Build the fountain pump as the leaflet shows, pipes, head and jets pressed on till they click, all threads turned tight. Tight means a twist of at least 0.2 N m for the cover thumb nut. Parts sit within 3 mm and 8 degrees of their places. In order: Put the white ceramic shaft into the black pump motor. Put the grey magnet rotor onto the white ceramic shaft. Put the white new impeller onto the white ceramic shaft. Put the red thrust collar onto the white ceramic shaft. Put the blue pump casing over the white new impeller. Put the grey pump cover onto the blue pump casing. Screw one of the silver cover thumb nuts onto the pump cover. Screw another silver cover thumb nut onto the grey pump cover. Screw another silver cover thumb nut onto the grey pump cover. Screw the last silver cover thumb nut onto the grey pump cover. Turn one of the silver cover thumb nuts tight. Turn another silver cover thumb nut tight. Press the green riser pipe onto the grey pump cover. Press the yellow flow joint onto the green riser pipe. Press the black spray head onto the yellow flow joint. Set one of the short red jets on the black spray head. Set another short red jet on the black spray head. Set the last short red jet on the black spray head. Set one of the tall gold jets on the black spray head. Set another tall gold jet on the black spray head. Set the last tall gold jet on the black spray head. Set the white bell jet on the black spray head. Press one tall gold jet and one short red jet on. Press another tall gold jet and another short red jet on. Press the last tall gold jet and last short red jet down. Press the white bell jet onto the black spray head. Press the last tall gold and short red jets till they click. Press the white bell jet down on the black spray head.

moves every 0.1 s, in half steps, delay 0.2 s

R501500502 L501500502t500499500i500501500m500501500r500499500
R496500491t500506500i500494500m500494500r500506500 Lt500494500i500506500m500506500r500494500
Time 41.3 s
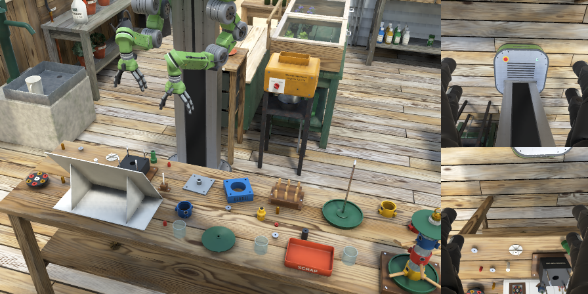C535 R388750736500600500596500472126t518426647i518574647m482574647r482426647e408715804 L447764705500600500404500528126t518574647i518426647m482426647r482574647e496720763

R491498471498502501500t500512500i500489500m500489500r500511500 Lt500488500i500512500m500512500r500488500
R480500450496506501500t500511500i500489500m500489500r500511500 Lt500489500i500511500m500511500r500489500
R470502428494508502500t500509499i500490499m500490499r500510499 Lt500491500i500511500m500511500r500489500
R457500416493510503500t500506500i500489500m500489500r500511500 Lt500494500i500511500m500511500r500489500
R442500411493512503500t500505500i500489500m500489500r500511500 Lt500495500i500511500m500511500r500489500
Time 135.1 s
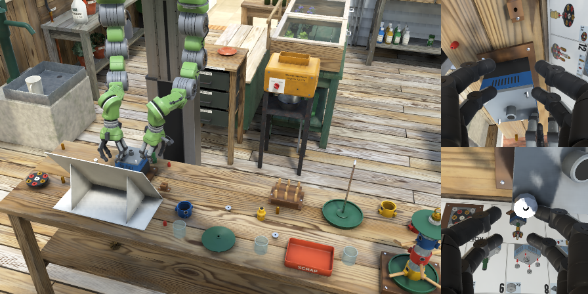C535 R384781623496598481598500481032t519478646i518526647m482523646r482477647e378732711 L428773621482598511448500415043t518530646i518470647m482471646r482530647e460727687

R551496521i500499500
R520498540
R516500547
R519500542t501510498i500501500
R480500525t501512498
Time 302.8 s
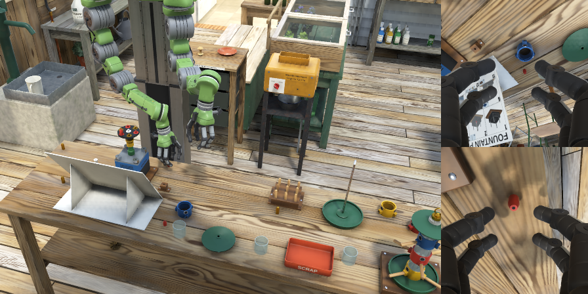C535 R444805654517598490552500586043t518470646i518530646m482530646r482470646e382736718 L479742601484598488561500421043t518530646i518470647m482471646r482530647e467709677

R499526503t500511500i500488500m500489500r500512500 L552514529e515496516
R499514503t500511500i500488500m500488500r500512500 L569520535e522502517
R501506502t500505500i500495500m500495500r500505500 L580526540e526508518
Rt500504499i500494498m500494498r500506498 L581528542e527508515
Rt500501500i500498500m500498500r500502500 L573532538e523510515
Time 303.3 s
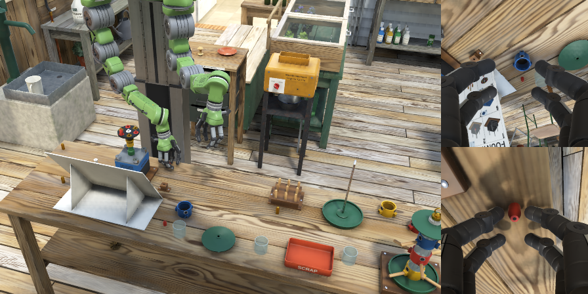C535 R444811654517598490552500586016t518484646i518516647m482517647r482484647e382736717 L492746607483598487561500421043t518530646i518470647m482471646r482530647e471710682

Rt500504500i500496500m500496500r500504500 L558536533
Rt500499501i500501501m500497501 L539530523
R496496501t500501500i500497499m500499500r500501500 L523520515
R496480501t500504498i500492497m500495498r500505498 L509508507
R499458503t500508496i500488495m500491495r500510495 L501502504
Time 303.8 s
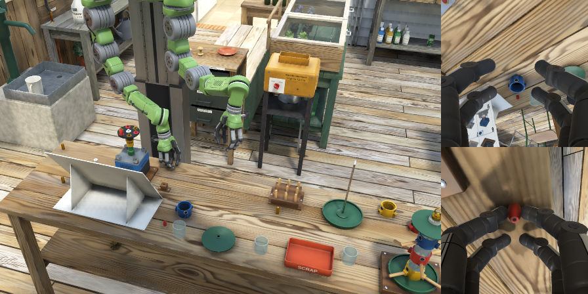C535 R444811654517598490552500586013t518486647i518515647m482512646r482488646e382736717 L508755615483598487561500421043t518530646i518470647m482471646r482530647e476713684

R498430501t500509496i500488495m500491495
R496410500t500509496i500487495m500493497r500507497
R496394500t500509497
R496386500
R495380498
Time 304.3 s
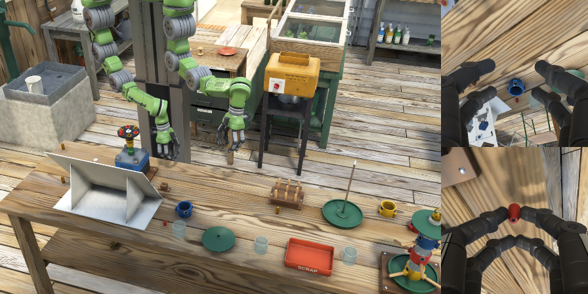C535 R443794654517598490552500586009t518487646i518513646m482507643r482494643e381733718 L509756616484598488561500421043t518530646i518470647m482471646r482530647e476713685

R493382498
R495380498
R496382500
R496380500
R490384495
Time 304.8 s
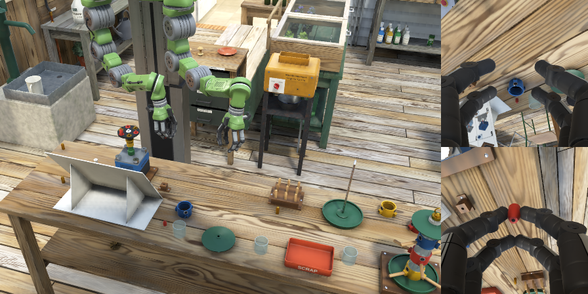C535 R442759653518598489552500585009t518487646i518513646m482507643r482494643e384723715 L509756615484598488561500421043t518530646i518470647m482471646r482530647e476713684

R466406479
R440434461
R418466448e472466479 Le502502499
R408490441
R415512447
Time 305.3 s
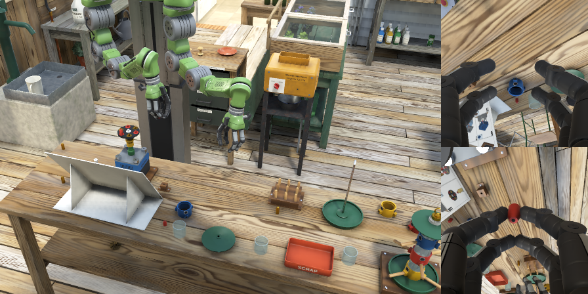C535 R433738646517598490552500586009t518487646i518513646m482507643r482494643e381711709 L509756616484598487561500421043t518530646i518470647m482471646r482530647e476713685

R432526458
R454528471
R472522483498500501500
R487512494
hold
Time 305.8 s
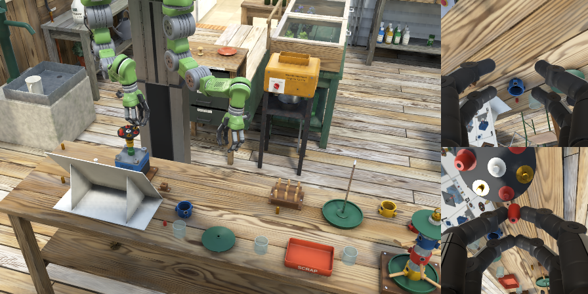C535 R414743634517598490552499586009t518487646i518513646m482507643r482494643e375712705 L509756615484598488561500421043t518530646i518470647m482471646r482530647e476713685

hold
hold
hold
R498498505
L497498503
hold
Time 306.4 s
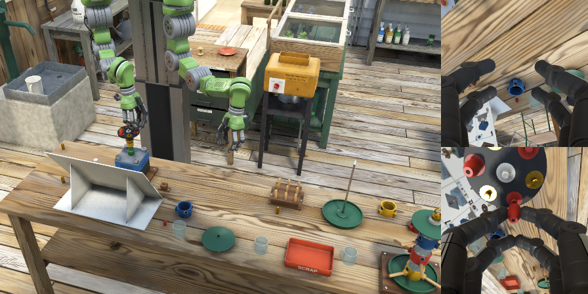C535 R414744633517598490552500586009t518487646i518513646m482507643r482494643e375713705 L509756615484598488561500421043t518530646i518470647m482471646r482530647e476713685

hold
hold
R500506504494500502500
R500510504491500504500
R500510504
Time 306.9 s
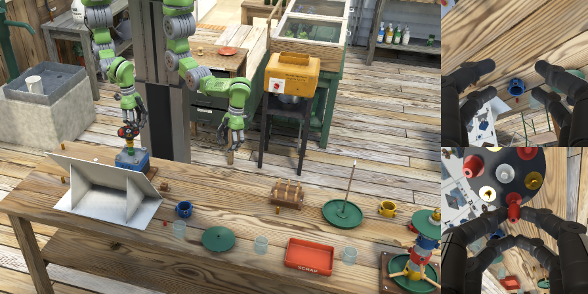C535 R414745634516598487552503586009t518487646i518513646m482507643r482494643e375714706 L509756615484598488561500421043t518530646i518470647m482471646r482530647e476713685

R499510503
R498510501
R498512501
R499510503
R497506503
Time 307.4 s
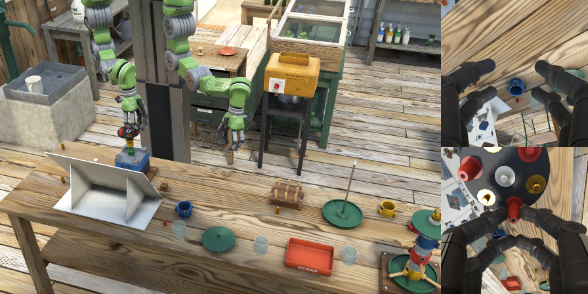C535 R414748634516598486552504586009t518487646i518513646m482507643r482494643e375716708 L509756616484598488561500421043t518530646i518470647m482471646r482530647e476713685

R498506505
hold
R499502503
hold
hold
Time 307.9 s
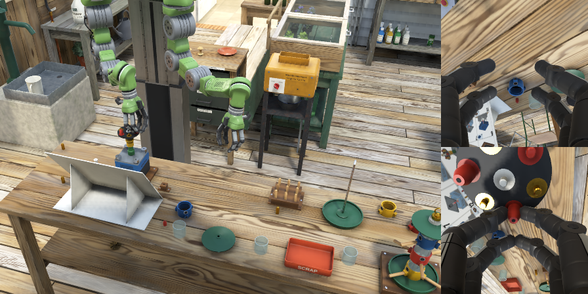C535 R414749634516598486552504586009t518487646i518513646m482507643r482494643e375717708 L509755616484598487561500421043t518530646i518470647m482471646r482530647e476713685

R499498503t500507497i500491497m500496498r500504498 L478504500500508500500
Rt500502499i500497499m500499499r500501499 L454510497500516500500
Rt500499500i500501500m500501500r500499500 L428518491500524500500
R497498503t500499500i500501500m500501500r500499500 L405524488500530500500
Rt500498500i500502500m500502500r500498500 L390530487500534500500
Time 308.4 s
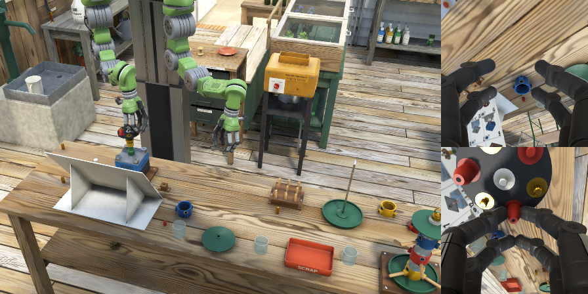C535 R414749634515598486552504586011t518486646i518514646m482507644r482493643e375717708 L500758614483598490552500415043t518530646i518470647m482471646r482530647e472715685

R499498503t500498500i500502500m500502500r500498500 L385534487498538501500
R499496503t500495500i500505500m500506501r500493501 L399540488498534501500
R499492503t500496500m500508502r500491502 L417540491500528500500
R499474503m500508502r500491502 L442534495500520500500
R493456503m500506502r500494502 L464524497499512503500
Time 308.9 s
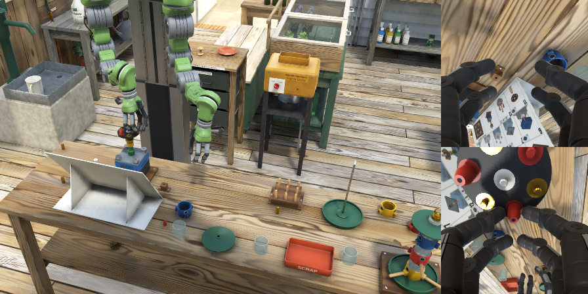C535 R414748634515598486552504586022t518481647i518519646m482514645r482485645e375717708 L471769611481598496522500402043t518530646i518470647m482471646r482530647e463720687

R465446503m500504501r500496501 L485512499
R433448505
R402474508
R382506511502500499500
R375524516
